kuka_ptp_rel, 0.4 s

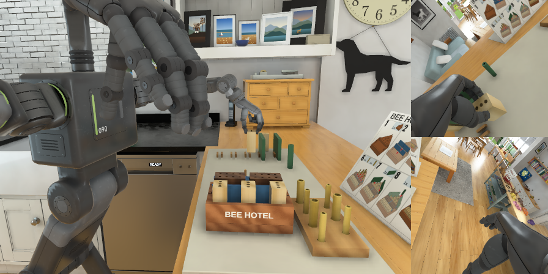R joints 118 71 -81 94 -100 94 -146, 455 -436 367, 0 0 -100, 97 -24 0, 96, tips 15 -12 123, 21 106 124, 4 106 125, -13 107 122, -28 104 102. L joints 102 96 -97 112 74 -61 28, 398 486 157, 0 0 -100, -99 -14 0, 29, tips 17 -26 126, 21 -70 127, 3 -69 128, -10 -40 67, -21 -39 60. Torso joints 372. Base. Camera 595 -672 404, -32 92 -23, 95 32 -2

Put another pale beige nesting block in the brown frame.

R: PTP_REL {A1 -0.08, A2 0.05, A3 -0.03, A4 0.10, A5 -0.02, A6 -0.08, A7 0.06}
L: PTP_REL {A1 2.09, A2 -7.75, A3 6.04, A4 8.40, A5 -1.51, A6 -10.74, A7 14.70}
L: GRIP(14.4)
